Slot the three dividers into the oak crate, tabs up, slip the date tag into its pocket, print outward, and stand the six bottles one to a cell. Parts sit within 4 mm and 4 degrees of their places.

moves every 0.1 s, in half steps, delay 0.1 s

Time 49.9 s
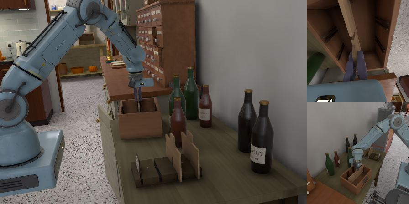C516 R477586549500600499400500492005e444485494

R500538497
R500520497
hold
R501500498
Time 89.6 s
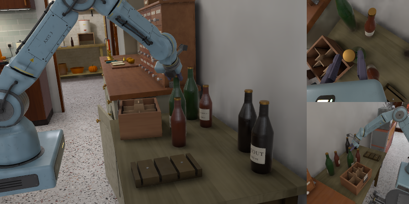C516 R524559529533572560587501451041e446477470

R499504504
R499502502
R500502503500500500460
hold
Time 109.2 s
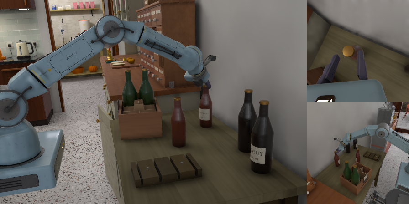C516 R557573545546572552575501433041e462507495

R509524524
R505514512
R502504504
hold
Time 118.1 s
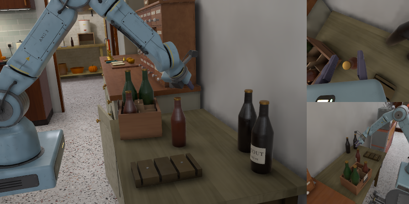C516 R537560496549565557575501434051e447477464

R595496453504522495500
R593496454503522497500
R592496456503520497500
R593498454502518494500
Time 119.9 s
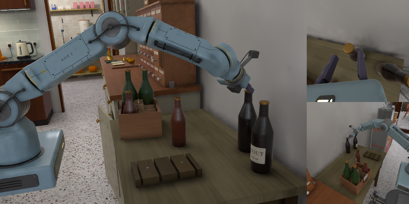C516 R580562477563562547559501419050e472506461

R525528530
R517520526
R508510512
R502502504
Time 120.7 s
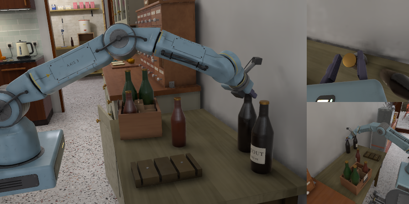C516 R585567482563562547559501419039e475512464

hold
R500500500
hold
hold
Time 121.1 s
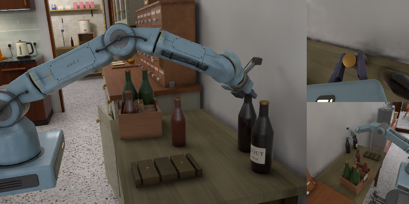C516 R585567482563562547559501419027e475512464

hold
R500490500
R500478500
R497456503
R491440508
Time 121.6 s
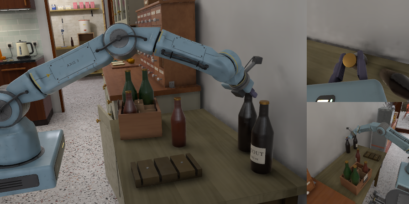C516 R585565482563562547559501419027e474511464

R469432523501500498500
R447436539501498498500
R431446554501494498500
R426456560500488500500
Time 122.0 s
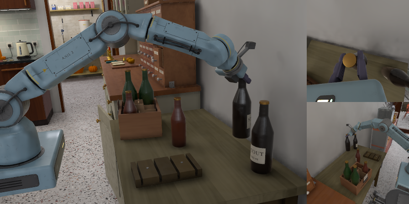C516 R577551489563562548560501420027e464496469

R422464562502484501500
R421468563502480501500
R418470566500478500500
R418472566500478500500
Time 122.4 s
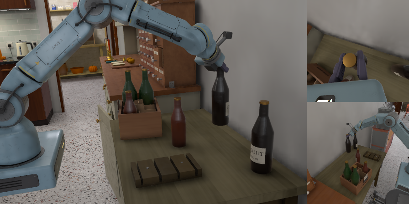C516 R559544503556562555570501429027e453483471

R416474565500478500500
R416474565500478500500
R416476565502478501500
R418478564502478501500
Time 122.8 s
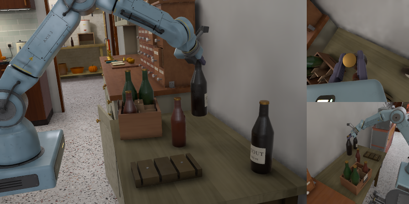C516 R541539517546562564581500441027e442474473

R416478565500476500500
R415478564500478500500
R414478565500478500500
R416478562500478500500
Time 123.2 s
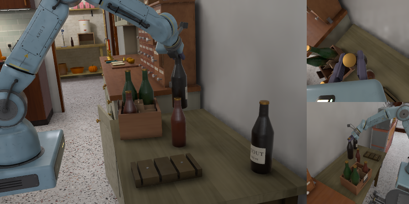C516 R522534531535562570589501455027e432468474

R415480564500478500500
R418484561500482500500
R420486558502490501500
R427488553502496501500
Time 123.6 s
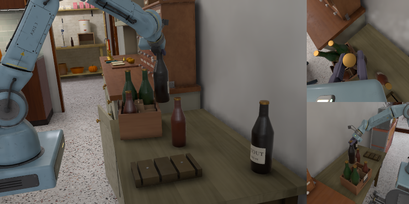C516 R504531545524562575595500469027e423464475

R445494539
R462500528
R477502517
R489502506
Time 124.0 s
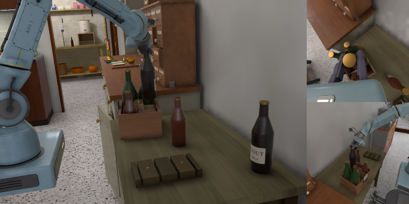C516 R492530553524562575595501470027e418462476

hold
hold
hold
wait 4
R498504499
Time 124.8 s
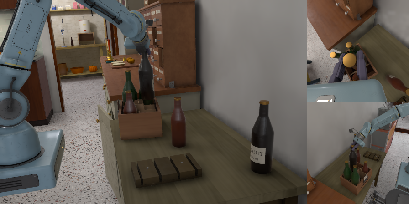C516 R492531553524562575595501470027e418462476

R498512499502500501500
R498518499
R498522499
R498524499
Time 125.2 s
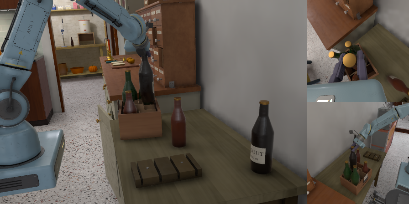C516 R492535553523561575595501470027e420463477

R501522498
R501524498
R498530499
R497536500
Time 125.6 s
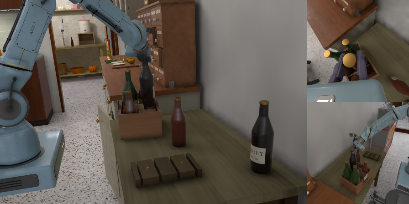C516 R492541553524561575595501469027e423464478

R498542499
R500554497
R500560497
R497554500
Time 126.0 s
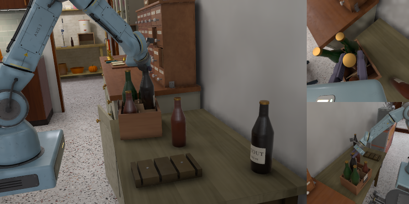C516 R492552553524561576595501469027e428468480

R497544500
R498538499
R500538497
R498528499
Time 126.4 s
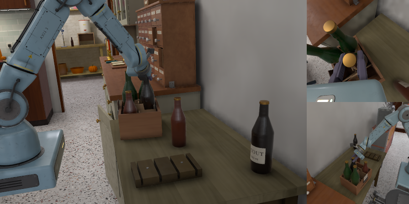C516 R492562553524561576595501469027e433472483

R498516499
R498508499
R500504500
hold
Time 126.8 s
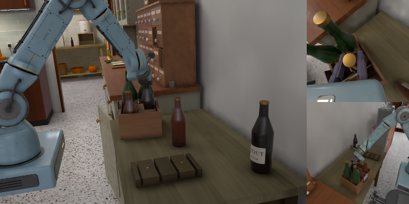C516 R492565553524561576595501469027e435473484

hold
R501500498499498502518
R501502498500500500500
hold
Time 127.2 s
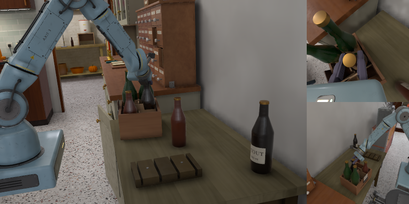C516 R492565553523561576595501470035e435473484

R500500500500500500500
hold
hold
hold
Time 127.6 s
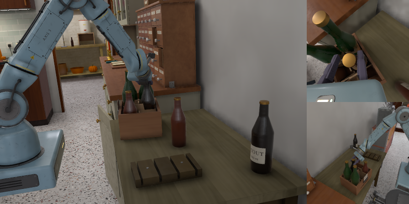C516 R492565553523561576595501470046e435473484

R501492493
R503482484
R501464474
R502452464500500500505
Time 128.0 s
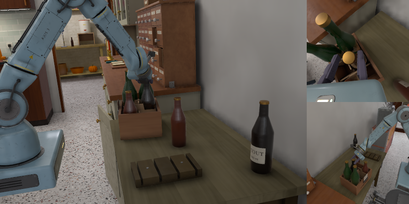C516 R493561550523561576595501470046e433470481

R512462447499506502500
R528484429496512502500
R540506418493520502500
R548520409492528503500
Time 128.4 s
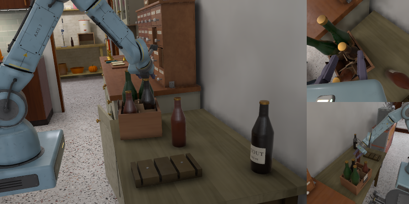C516 R498556535529564571592501461051e430467474

R548526409490530505500
R549526407490530505500
R549524410490530505500
R549520410492528506500
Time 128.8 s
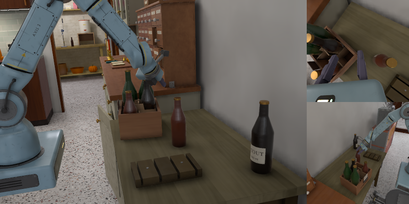C516 R509562515541570559581501441051e432468471

R548518409495520503500
R544518416497510500500
R533520438
R521520457
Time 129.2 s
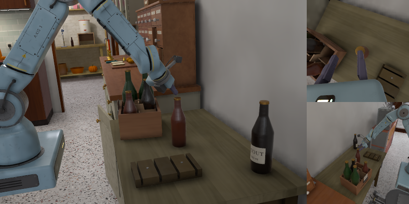C516 R518566498546572553575501434051e438470467

R511516478
R505512491
R501506498
hold
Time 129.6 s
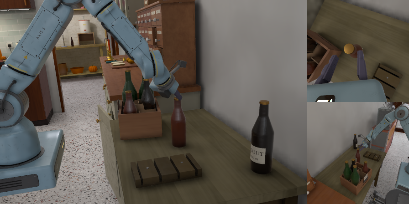C516 R520569495546572553575501434051e441472466

hold
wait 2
R505510507
R510520516500500500491
R513530527
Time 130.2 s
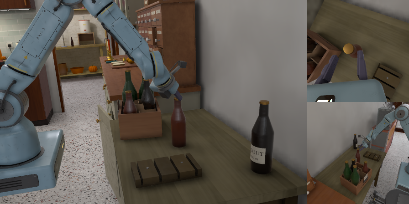C516 R520570495546572552575501434051e443474467

R513534530
R509526524
R504512514
hold
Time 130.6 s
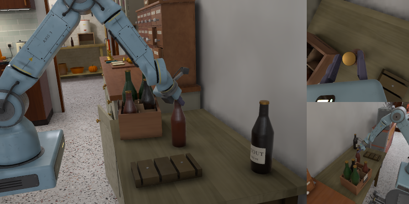C516 R523576501546572552575501434042e447477470

R500502503
R500500500502500501460
R500500500
hold
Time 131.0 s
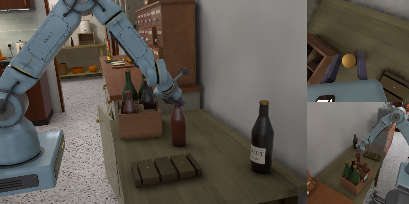C516 R523576501546572553575501434037e447477470

hold
hold
hold
hold
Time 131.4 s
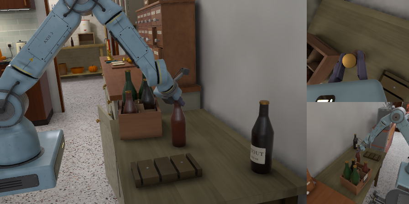C516 R523576501545572553575502434027e447477470

hold
R500490500
R500478500
R499456502
R495436503500496500500
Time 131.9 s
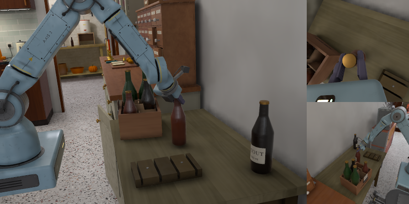C516 R523572501545572553575501434027e444475469

R485424511500484500500
R474422517501472498500
R466426524501466498500
R459432528500466500500
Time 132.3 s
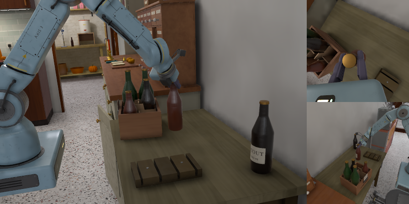C516 R518556505535572560586501448027e436469467

R456438536500464500500
R454444540500464500500
R454452547501464498500
R451458556501464498500
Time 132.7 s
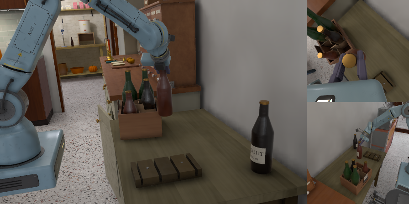C516 R507544513518572567596501473027e429465466

R453470563502464501500
R456480565502464501500
R460490564500466500500
R463494561501470498500
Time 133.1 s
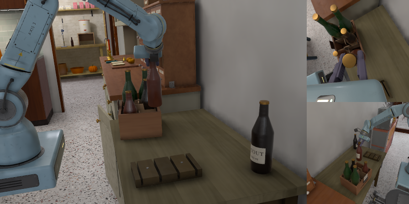C516 R498539527499572569600502500027e429465469

R468498552500478500500
R476502540500488500500
R486500522502496501500
R494500510502498501500
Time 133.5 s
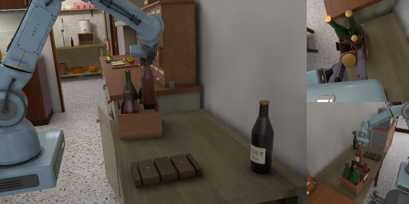C516 R492540536492572569599502511027e429466472

R497500503
hold
hold
R501498498
hold
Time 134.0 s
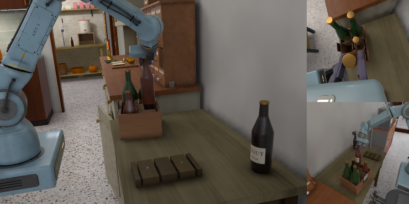C516 R492540536491572569599502511027e430466472

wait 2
R500504500499500502500
R500512500497500503500
R500518500
R498522499
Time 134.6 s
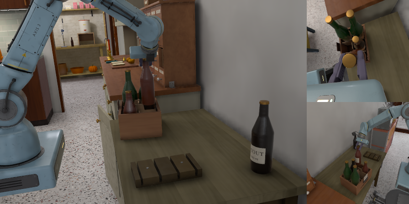C516 R492542537490572568599503511027e431467473

R498522499
R498524499
R501524498
R501528498
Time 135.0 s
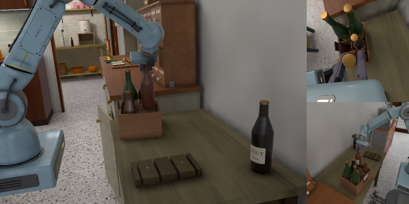C516 R492548537491572569599503511027e433469473

R498536499
R498544499
R498550499
R498560499
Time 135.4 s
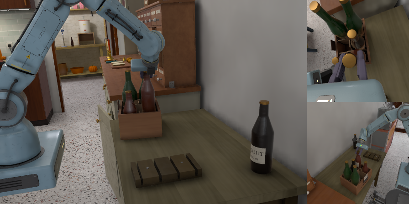C516 R492556536491572569599502511027e438472475

R500554500
R500542500
R498538499
R498536499
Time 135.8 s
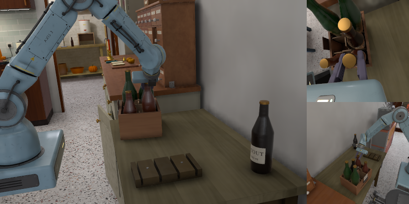C516 R492568537491572569599503511027e443476476

R500526497
R498516499
R500508500
R500504500
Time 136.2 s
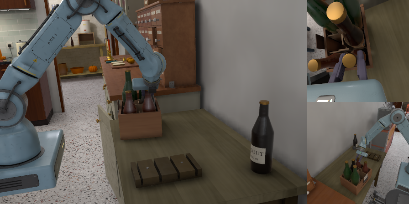C516 R492574537491572569599503511027e446478477

hold
hold
R500502500500500500518
R503502500
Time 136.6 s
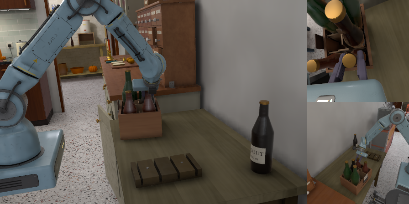C516 R492574537491572569599503511029e446478476

hold
hold
hold
R504490495
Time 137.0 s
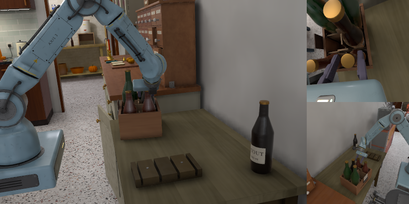C516 R492574537491572569599503511046e446479477

R508478488
R511458478
R516442469500504500505
R532448448500516500500
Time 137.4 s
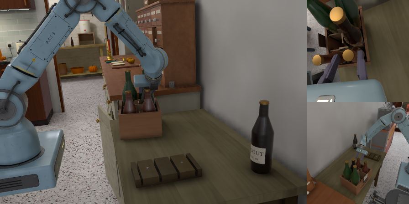C516 R495565532491572569600503510046e443475474

R551466430500528500500
R564482421500538500500
R571494416498544499500
R571500416498546499500
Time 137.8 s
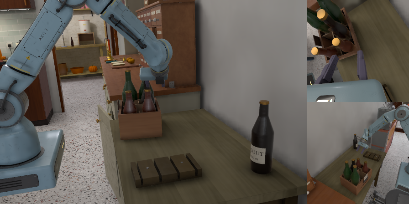C516 R508561515510572568599502483051e441472468

R574500416501548498500
R574498416501548498500
R575498417498548499500
R575496417498548499500
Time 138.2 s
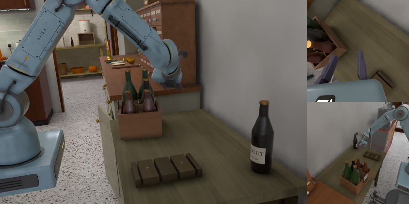C516 R525560497534572560586502449051e443473464

R574494418500548500500
R577492415500550500500
R575494417498548499500
R573494420500546497500
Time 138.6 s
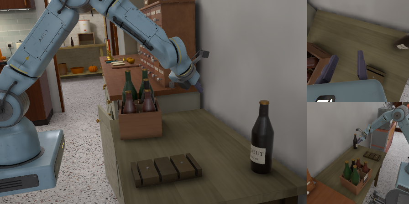C516 R541559479553573543562502421051e447476464

R573492420500542497500
R571492422498530499500
R571494422498516499500
R573496420
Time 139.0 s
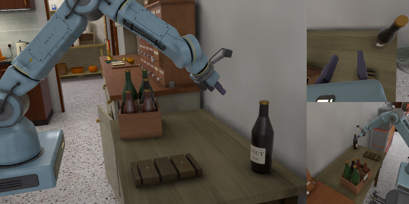C516 R557558461562572530542501409051e455484463

R571498422
R570502426500500500500
R564506433
R550510446
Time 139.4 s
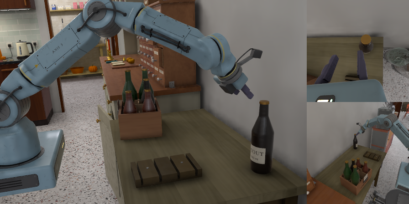C516 R573558444562573529541501409051e467497454

R534512461
R518510479
R508508491
hold
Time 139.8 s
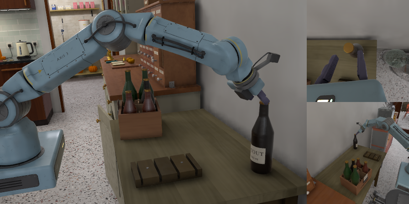C516 R578561439562572529541501409051e471504450

hold
hold
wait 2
R508510507
R517520514500500500491
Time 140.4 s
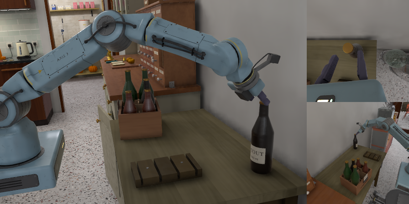C516 R578561439563572529541501409051e472505450

R524530521
R524534524
R518526519
R509512511
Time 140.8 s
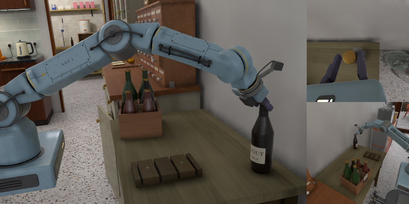C516 R583568444563572529541501409042e475512451

R505504504
hold
hold
R497500500500500500460
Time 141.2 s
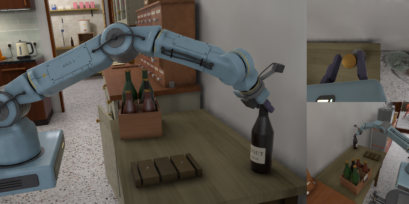C516 R584568444563572529541501409042e475513452

hold
hold
hold
hold
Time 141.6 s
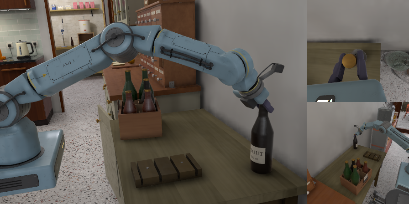C516 R583568444563572529541501409028e475512452

hold
hold
hold
R500490500
R500476500
